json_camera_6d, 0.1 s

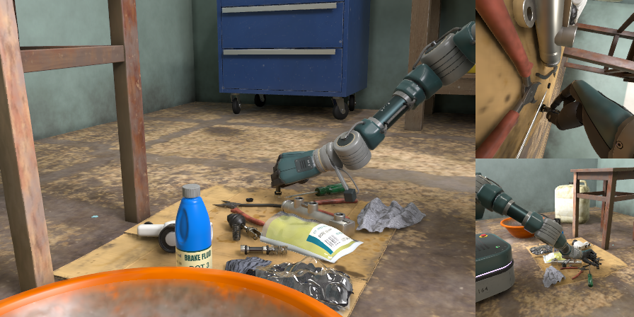R 108 66 1318, -34 32 88, -92 8 -38, 1, tips 17 36 125, 16 59 125, 6 44 65, -10 42 57, -22 41 52. Camera 424, -2 -97 -24
{"arm": {"position": [0.108, 0.066, 1.318], "rotation": [0.193, 0.944, -0.269, -0.921, 0.080, -0.381], "gripper": 0.001, "thumb": [0.017, 0.036, 0.125], "index": [0.016, 0.059, 0.125], "middle": [0.006, 0.044, 0.065], "ring": [-0.010, 0.042, 0.057], "little": [-0.022, 0.041, 0.052]}}

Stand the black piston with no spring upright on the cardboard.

{"arm": {"position": [0.108, 0.070, 1.319], "rotation": [0.192, 0.944, -0.269, -0.921, 0.078, -0.381], "gripper": 0.000, "thumb": [0.018, 0.043, 0.122], "index": [0.017, 0.052, 0.123], "middle": [0.006, 0.044, 0.065], "ring": [-0.011, 0.042, 0.057], "little": [-0.021, 0.041, 0.052]}}
